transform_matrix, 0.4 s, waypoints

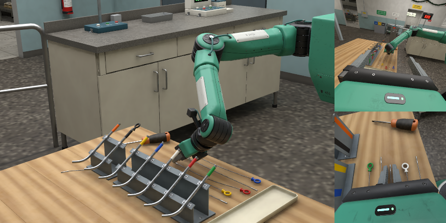R 692 -224 843, 11 -74 -67, -99 -14 0, 14. L 602 292 1124, 21 -98 -7, -98 -20 -3, 110. Camera 1505 825 1492, -56 -75 -35, -80 60 -2
right matrix: 0.093 -0.990 0.108 0.692 -0.661 -0.142 -0.736 -0.224 0.744 -0.003 -0.668 0.843; gripper: 0.014
left matrix: -0.015 -0.978 0.206 0.602 -0.079 -0.204 -0.976 0.292 0.997 -0.031 -0.074 1.124; gripper: 0.110

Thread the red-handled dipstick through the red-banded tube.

right matrix: 0.092 -0.990 0.108 0.693 -0.661 -0.142 -0.736 -0.227 0.744 -0.004 -0.668 0.831
left matrix: -0.017 -0.978 0.206 0.602 -0.080 -0.204 -0.976 0.292 0.997 -0.033 -0.075 1.124
